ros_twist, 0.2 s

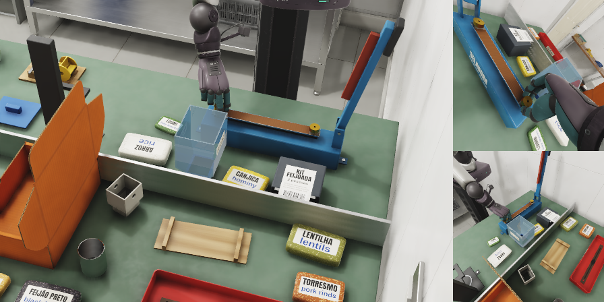R 550 -224 923, 0 1 -100, 97 25 1, 19, tips 14 29 124, 24 63 125, 6 63 125, -11 43 56, -22 42 51. Base. Camera 1840 -242 2055, -70 2 -71, 0 100 4

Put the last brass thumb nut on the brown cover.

twist: {linear: {x: -0.002, y: -0.002, z: 0.000}, angular: {x: -0.02, y: 0.00, z: -1.34}}
gripper: {position: 0.004}
thumb: {thumb_x: 0.001, thumb_y: 0.009, thumb_z: -0.005}
index: {index_x: 0.000, index_y: 0.000, index_z: 0.000}
middle: {middle_x: 0.000, middle_y: -0.009, middle_z: -0.005}
ring: {ring_x: 0.000, ring_y: 0.000, ring_z: 0.000}
little: {little_x: 0.000, little_y: 0.000, little_z: 0.000}
cmd_vel: {linear: {x: 0.000, y: 0.000}, angular: {z: 0.00}}
